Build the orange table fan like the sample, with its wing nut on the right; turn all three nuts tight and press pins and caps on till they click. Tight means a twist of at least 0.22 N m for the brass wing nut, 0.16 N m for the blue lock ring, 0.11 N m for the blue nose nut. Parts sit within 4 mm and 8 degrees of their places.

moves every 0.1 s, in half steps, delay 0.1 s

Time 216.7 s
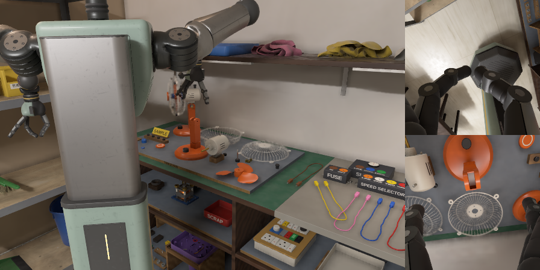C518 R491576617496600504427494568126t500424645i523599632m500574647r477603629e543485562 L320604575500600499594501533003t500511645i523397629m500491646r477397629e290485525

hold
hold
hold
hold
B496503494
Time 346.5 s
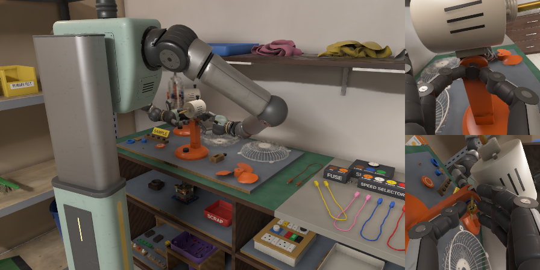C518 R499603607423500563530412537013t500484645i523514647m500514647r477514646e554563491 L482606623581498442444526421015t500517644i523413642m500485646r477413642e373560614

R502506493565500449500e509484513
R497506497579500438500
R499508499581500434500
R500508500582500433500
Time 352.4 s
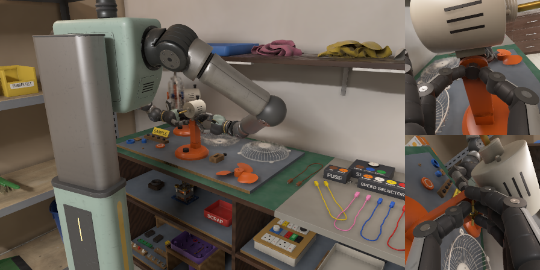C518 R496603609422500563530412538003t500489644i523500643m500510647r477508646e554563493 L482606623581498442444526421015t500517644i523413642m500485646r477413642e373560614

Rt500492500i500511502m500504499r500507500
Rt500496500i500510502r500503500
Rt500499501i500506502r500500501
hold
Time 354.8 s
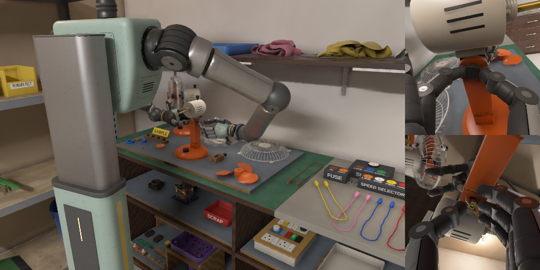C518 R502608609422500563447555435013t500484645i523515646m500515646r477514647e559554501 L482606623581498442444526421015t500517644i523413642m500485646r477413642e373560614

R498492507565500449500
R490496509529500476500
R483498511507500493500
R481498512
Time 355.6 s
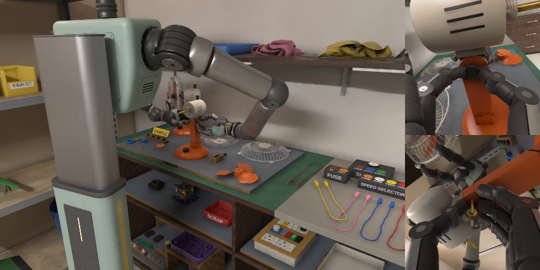C518 R499607613422500563469587462013t500484645i523515646m500515646r477514647e559552508 L482606623581498442444526421015t500517644i523413642m500485646r477413642e373560614

Rt500505500i500496500m500496500r500495500
Rt500505500i500496500m500495500r500495500
Rt500506500i500496500m500495500r500495500
Rt500500499i500496500m500495500r500495500
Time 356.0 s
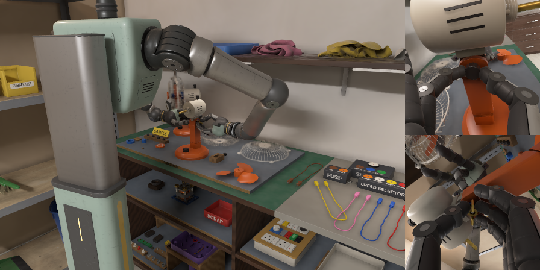C518 R499606613422500563469587462003t500489646i523510646m500510647r477508647e559552508 L482606623581498442444526421015t500517644i523413642m500485646r477413642e373560614

R497500497481500515500i500495500m500499500
R493504495450500540500t500499499i500495500r500499499
R492504494427500559500t500510497i500498499m500497499r500495498
R492502491418500564500t500518493i500495497m500492497r500491496
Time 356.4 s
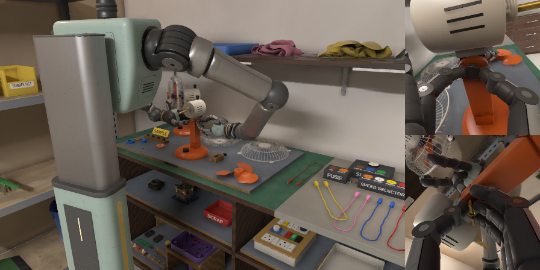C518 R498607612422500563450560438003t500488645i523505646m500508647r477508647e558554505 L482606623581498442444526421015t500517644i523413642m500485646r477413642e373560614

R492500491418500564500t500524488i500493495m500489495r500487494
R491500490416500566500t500521489m500488494
R491498490416500566500t500519490i500496498r500487494e495512488
R491496490416500566500m500487494
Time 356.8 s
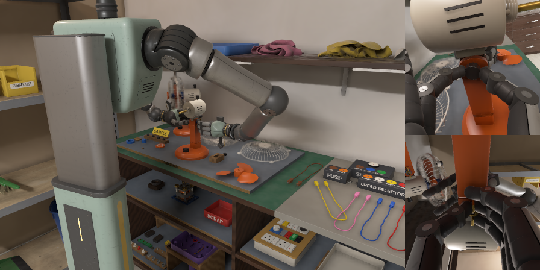C518 R497608611422500563438486423000t500492644i523499642m500508647r477506647e557557501 L482606623581498442444525421015t500517644i523413642m500485646r477413642e373560614

R491494490418500567500
R492492491418500567500t500513494i500503501m500489495r500491496
R493490493418500564500t500514493i500502501r500491496
R495488494418500564500t500516492i500501501m500487495r500490496
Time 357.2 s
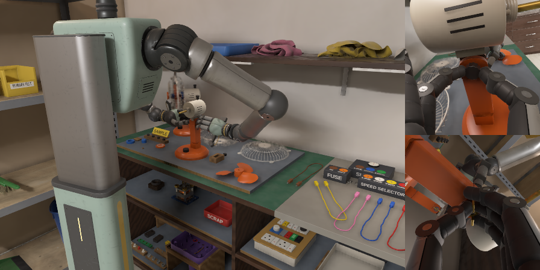C518 R496607610422500563462420453000t500492644i523500643m500508647r477506647e556560496 L482606623581498442444526421015t500517644i523413642m500485646r477413642e373560614

R496488496416500566500t500512494i500502501m500490495r500492496
R497488497419500566500e495510494
R499488499418500567500
R500488500419498566500r500491496
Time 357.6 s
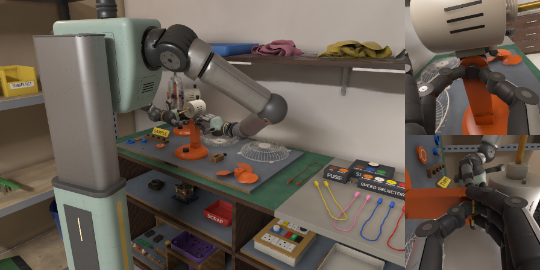C518 R495605609422500563502400503000t500492644i523501643m500508646r477506647e555562494 L482606623581498442444526421015t500517644i523413642m500485646r477413642e373560614

R500490500435500551500
R500494500468500524500
hold
Rt500514493i500499499m500488495r500490495
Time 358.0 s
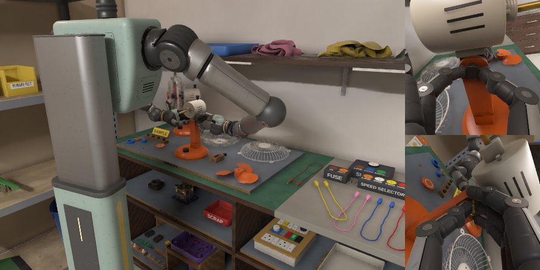C518 R496604609422501563531413539000t500492644i523502644m500508646r477506647e554564493 L482606623581498442444526421015t500517644i523413642m500485646r477413642e373560614

Rt500516492i500498499m500487494r500489495
Rt500508497i500499500m500493498r500494498
Rt500499500i500501501m500500501r500500501
Rm500501500r500501500
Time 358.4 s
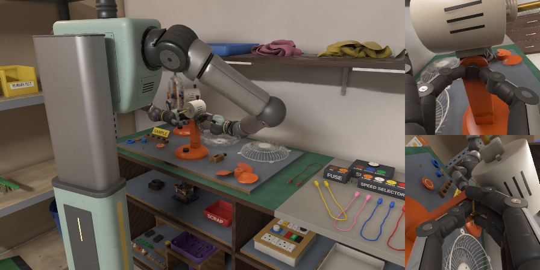C518 R496604609422501563530413538000t500492645i523501643m500509647r477507647e554564493 L482606623581498442444526421015t500517644i523413642m500485646r477413642e373560614

Ri500502500
Rt500499499i500502500m500501499r500501499
Ri500503500m500501499r500502499
Rt500495500i500506501m500505500r500506500
Rt500493500i500508502m500505500r500508500
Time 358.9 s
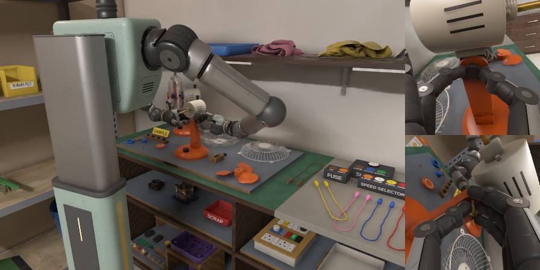C518 R496603609422501563530413538004t500489644i523504644m500511646r477509646e554564493 L482606623581498442444526421015t500517644i523413642m500485646r477413642e373560614

Rt500493500i500508502r500507500
Rt500496500i500507502m500501500r500503500
R502498496t500499500
R509498489499500501500i500503501r500499500
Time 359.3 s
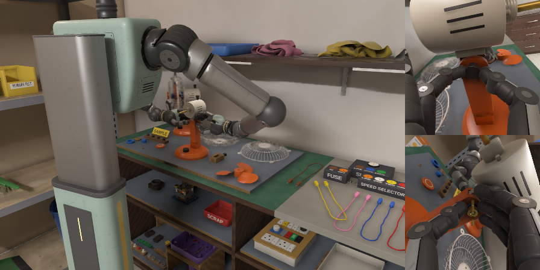C518 R496603609422501563530413538014t500483644i523512646m500515646r477515646e554564493 L482606623581498442444526421015t500517644i523413642m500485646r477413642e373560614

R513498485
R515498484
R510500488519500485500 Lm500543472
R505504490553500460500
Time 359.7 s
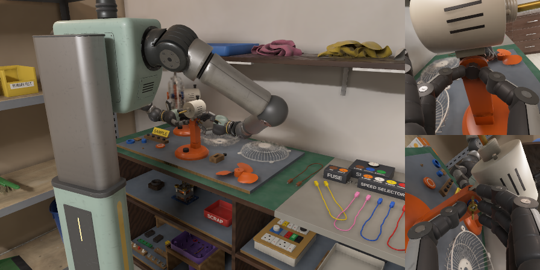C518 R499603607422500563530412538013t500484644i523514646m500514646r477515646e555563491 L482606623581498442444526421015t500517644i523413642m500485646r477413642e373560614

R500508494573500441500
R497508497581500434500
R497508500584500434500
R499508501584500434500e506488522
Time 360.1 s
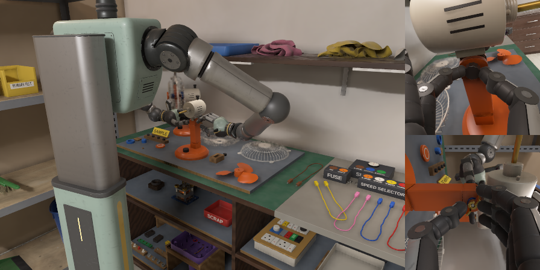C518 R499606606422500563482404478013t500484644i523514646m500514646r477514646e556560492 L482606623581498442444526421015t500517644i523413642m500485646r477413642e373560614

R500508503584500434500e506486524
R503506503582500433500
R503504503581500434500
R504504504582500436500
